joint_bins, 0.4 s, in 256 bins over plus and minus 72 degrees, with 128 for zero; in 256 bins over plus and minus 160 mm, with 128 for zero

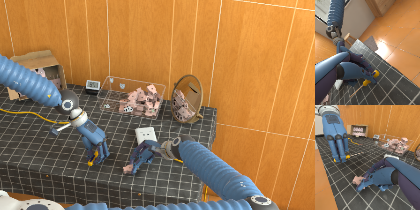R joints 80 66 -95 100 128 -33 -12, 676 -294 628, -31 56 -77, 88 47 -1, 15, tips 17 19 145, 15 61 142, 7 37 67, -9 32 59. L joints 111 12 -126 95 -50 26 135, 659 -148 650, 0 2 -100, 14 99 2, 13, tips 15 -27 145, 24 -55 142, 7 -55 142, -9 -29 61. Torso joints 216. Camera -521 -616 1936, 76 15 -64, 22 -97 3

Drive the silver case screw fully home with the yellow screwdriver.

128 128 128 128 128 128 128 0 128 128 128 128 128 128 128 128 128 128 128 128 120 133 142 121 146 142 129 0 128 128 128 128 128 128 128 128 128 128 128 128 128
